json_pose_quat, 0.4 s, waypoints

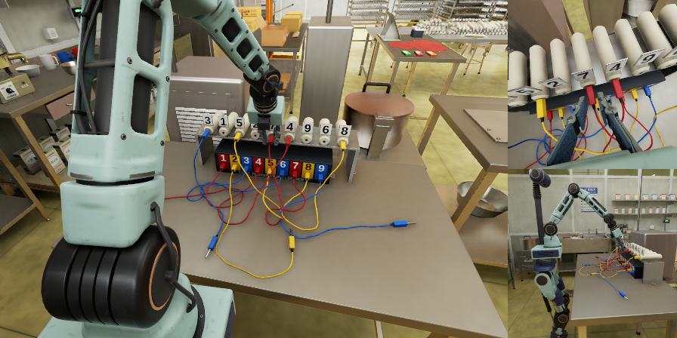R 626 -118 1031, 47 -4 -88, -7 -100 0, 25. Base. Camera -110 -181 1465, 79 13 -60, 14 -99 -3
{"arm": {"position": [0.626, -0.118, 1.031], "rotation": [0.009, 0.969, -0.036, 0.245], "gripper": 0.025}, "base": [0.000, 0.000, 0.000]}

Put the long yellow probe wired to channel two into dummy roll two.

{"arm": {"position": [0.617, -0.117, 1.043], "rotation": [0.009, 0.969, -0.036, 0.246]}}
